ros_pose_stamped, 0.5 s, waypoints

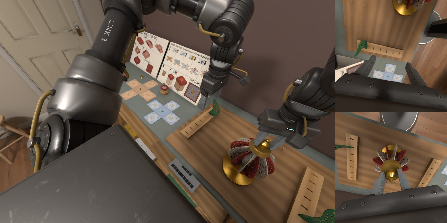R 470 -6 232, 0 0 -100, -44 90 0, 34. L 499 224 243, 0 0 -100, -100 4 0, 82. Base. Camera 106 58 594, 48 50 -72, 72 -69 0
right_pose: {position: {x: 0.4695, y: -0.0057, z: 0.2324}, orientation: {x: -0.225, y: 0.974, z: 0.000, w: 0.001}}
right_gripper: {position: 0.0345}
left_pose: {position: {x: 0.4991, y: 0.2240, z: 0.2427}, orientation: {x: -0.693, y: 0.721, z: 0.001, w: 0.001}}
left_gripper: {position: 0.0823}
base: {forward: 0.0000, left: 0.0000, turn_left: 0.000}

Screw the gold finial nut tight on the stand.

right_pose: {position: {x: 0.4700, y: -0.0054, z: 0.2326}, orientation: {x: -0.460, y: 0.888, z: 0.001, w: 0.001}}
left_pose: {position: {x: 0.4992, y: 0.2241, z: 0.2428}, orientation: {x: -0.693, y: 0.721, z: 0.001, w: 0.001}}
